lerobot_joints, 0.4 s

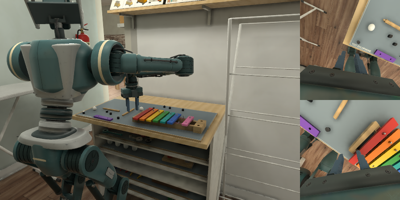R joints 81 58 -98 137 -104 83 37, 298 -193 88, -1 0 -100, 69 -73 0, 40. L joints 72 59 -78 135 -99 94 -106, 318 202 129, 0 0 -100, 0 -100 0, 28. Torso joints 353. Base. Camera -698 -621 460, 91 30 -29, 30 -95 -2
{"right_j1.pos": 81.2, "right_j2.pos": 58.1, "right_j3.pos": -97.9, "right_j4.pos": 136.8, "right_j5.pos": -104.1, "right_j6.pos": 83.1, "right_j7.pos": 36.6, "right_grip.pos": 36, "left_j1.pos": 72.2, "left_j2.pos": 59.3, "left_j3.pos": -77.7, "left_j4.pos": 134.8, "left_j5.pos": -98.6, "left_j6.pos": 94.0, "left_j7.pos": -105.9, "left_grip.pos": 25, "t1.pos": 353.1, "forward.pos": 0.0, "left.pos": 0.0, "turn_left.pos": 0.0}

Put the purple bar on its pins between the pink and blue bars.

{"right_j1.pos": 80.3, "right_j2.pos": 31.7, "right_j3.pos": -98.2, "right_j4.pos": 128.2, "right_j5.pos": -104.4, "right_j6.pos": 84.7, "right_j7.pos": 33.9, "right_grip.pos": 36, "left_j1.pos": 72.1, "left_j2.pos": 59.3, "left_j3.pos": -77.7, "left_j4.pos": 134.8, "left_j5.pos": -98.7, "left_j6.pos": 93.9, "left_j7.pos": -105.9, "left_grip.pos": 25, "t1.pos": 353.4, "forward.pos": 0.1, "left.pos": -0.3, "turn_left.pos": 0.0}
